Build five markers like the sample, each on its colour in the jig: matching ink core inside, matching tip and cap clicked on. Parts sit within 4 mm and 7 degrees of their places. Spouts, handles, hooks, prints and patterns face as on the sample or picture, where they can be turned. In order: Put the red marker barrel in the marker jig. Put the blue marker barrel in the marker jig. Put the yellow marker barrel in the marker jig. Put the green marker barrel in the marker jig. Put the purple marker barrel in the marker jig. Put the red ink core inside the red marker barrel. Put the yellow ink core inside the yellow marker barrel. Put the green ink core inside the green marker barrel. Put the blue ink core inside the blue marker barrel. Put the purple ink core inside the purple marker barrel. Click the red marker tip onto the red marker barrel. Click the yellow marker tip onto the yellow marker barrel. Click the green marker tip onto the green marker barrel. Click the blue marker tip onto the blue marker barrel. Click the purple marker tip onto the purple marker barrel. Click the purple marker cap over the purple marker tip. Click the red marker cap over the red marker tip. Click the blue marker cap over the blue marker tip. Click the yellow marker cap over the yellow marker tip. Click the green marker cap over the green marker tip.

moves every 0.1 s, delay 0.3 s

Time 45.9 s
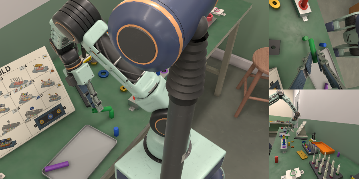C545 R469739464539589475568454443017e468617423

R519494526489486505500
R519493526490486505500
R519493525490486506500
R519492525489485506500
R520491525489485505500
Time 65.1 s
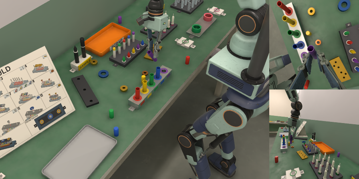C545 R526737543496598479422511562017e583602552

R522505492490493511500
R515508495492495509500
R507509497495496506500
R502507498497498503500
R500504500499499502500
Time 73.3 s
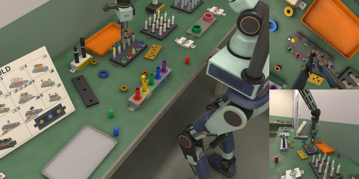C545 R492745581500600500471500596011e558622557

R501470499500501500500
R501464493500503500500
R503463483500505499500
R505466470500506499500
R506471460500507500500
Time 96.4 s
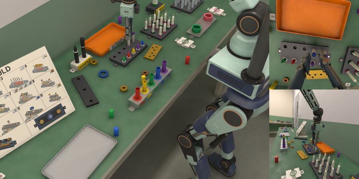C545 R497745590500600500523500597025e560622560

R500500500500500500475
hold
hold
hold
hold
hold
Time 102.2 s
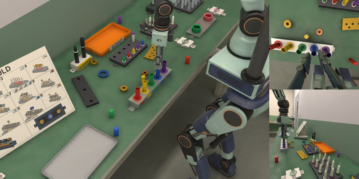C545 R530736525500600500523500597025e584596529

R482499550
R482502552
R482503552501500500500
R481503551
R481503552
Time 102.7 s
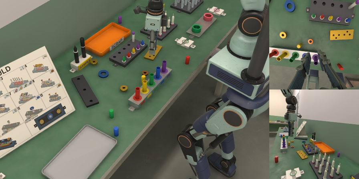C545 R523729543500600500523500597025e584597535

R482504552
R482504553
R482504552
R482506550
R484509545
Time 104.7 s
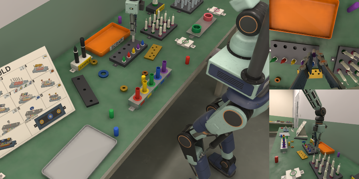C545 R503745598500600501523499597012e564621564

hold
R501499500
R501494499
R500488500
R500478500
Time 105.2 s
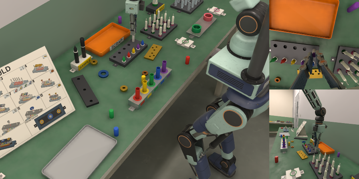C545 R503745598500600501523499597011e564621564

R500470499
R504468492
R508472485
R514478473
R519483463
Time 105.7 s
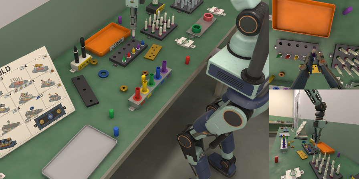C545 R503736597500600501523499597011e567617562

R522488457
R524491456
R524493456
R524492455
R524492456
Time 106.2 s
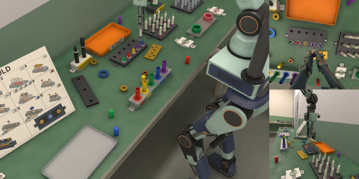C545 R512725582499600501523499597011e577604551

R523493456
R523493456
R524493456
R523495457
R521498461
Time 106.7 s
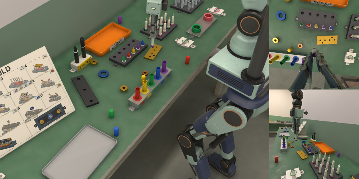C545 R526721555499600501523499597011e590595537

R515504472
R509509483
R503509492
R501506497
hold
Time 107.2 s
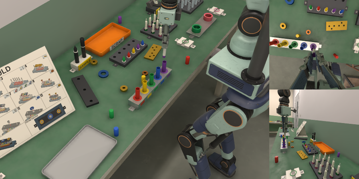C545 R537720536500600501523499597011e602591527

hold
hold
R499501501
R499503502
R499506501
R499508500
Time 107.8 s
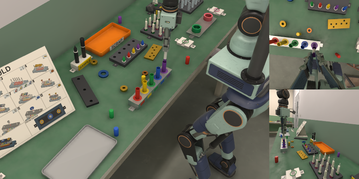C545 R538722535500600500523500597011e601591527

R500510500
R500511500
R500516500
R500522500
R500524500
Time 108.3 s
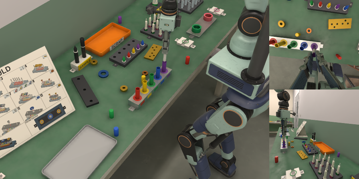C545 R537726535500600500523500597011e597592529

R500522500
R500515500
R500507500
R500502500
hold
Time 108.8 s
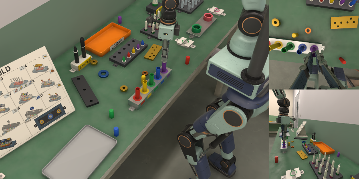C545 R537738535500600500523500597011e588595532

hold
R500500500500500500514
hold
hold
hold
R500499500
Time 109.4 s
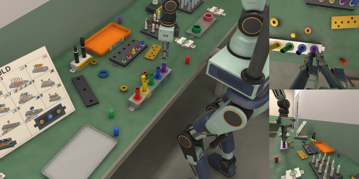C545 R537739535500600500523500597013e586596533

R500494500
R499489500
R496484503500499500500
R491482508500497500500
R481488515500496500500
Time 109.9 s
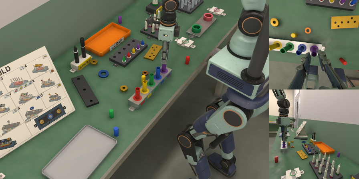C545 R537738535500600500523500597025e587595533

R472498521500495500500
R464505527500494500500
R461507530500494500500
R460509531500494500500
R461510530500493500500
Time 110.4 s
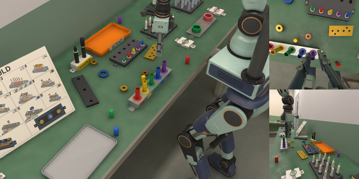C545 R529731541500600500517500599025e587595534

R461512530500493501500
R462515529501494501500
R468519524501495501500
R476522518500495501500
R487525510
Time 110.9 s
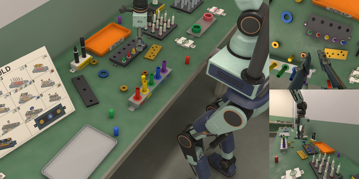C545 R510736556501600500506500600025e571607546

R495527503501498501500
R499525500501499501500
R500521500
R501514500
R501507499
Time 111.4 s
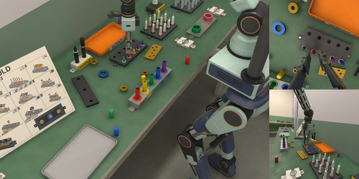C545 R497747565501600499498501600025e559619553

R500502499
hold
hold
R500500499500500500496
R500500499500500500481
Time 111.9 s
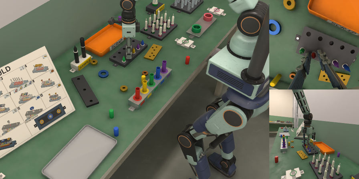C545 R497756565500600500497500600025e556622554

hold
hold
hold
hold
hold
R500499500
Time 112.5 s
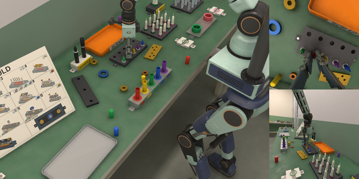C545 R497756565500600500497500600013e556622554

R500495500
R500488500
R501478499
R501471497
R501470489
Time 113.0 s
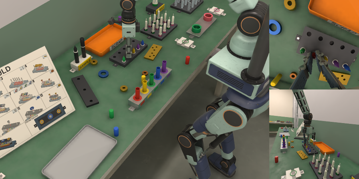C545 R497755565500600500497500600012e557621554

R503473479
R504479466
R505485455
R506489450
R506491450
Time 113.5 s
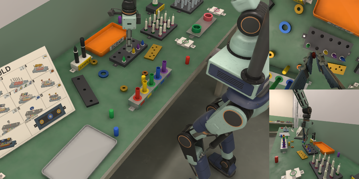C545 R498741560500600500497500600012e563613549

R506492451
R506492450
R506492449
R506492449
R506492450
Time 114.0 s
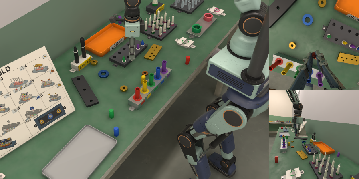C545 R501734535500600501497499600012e567606537

R506492450
R505495452
R505499456
R504504468
R502508480499499500500
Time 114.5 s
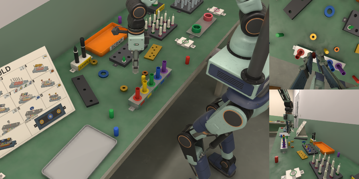C545 R504730510500600501498499600012e570603525

R501508490
R500506497
hold
hold
hold
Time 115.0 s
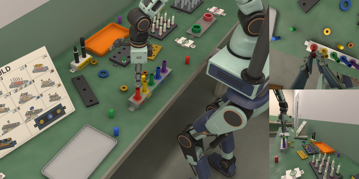C545 R507732492500600500497500600012e567605519

hold
R500504500
R499508500
R500511500
R500512500
R500513500
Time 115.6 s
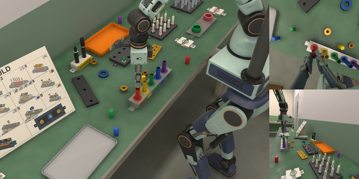C545 R507733492500600500497500600012e567605519

R500514500
R500512500
hold
R501506500
R501499500
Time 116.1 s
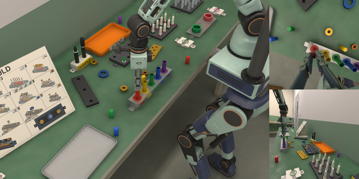C545 R506738492500600500496500600012e564608518

R501495500
R500493500
R500495500
R500498500
hold
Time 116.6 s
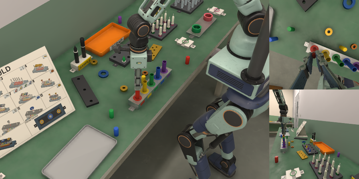C545 R506738492500600500497500600012e565607518

hold
R500502500
R500505500500500500514
hold
hold
hold
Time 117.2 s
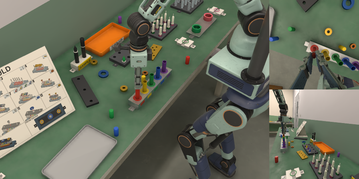C545 R506736492500600500497500600012e565607518

hold
R500495500
R500487500
R500478501
R500472503
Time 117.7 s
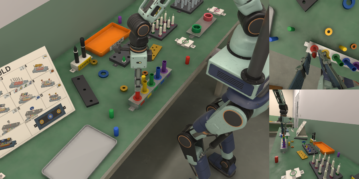C545 R506737492500600500497500600026e564607518

R500475512
R499483522
R499494536
R499503546
R498508551
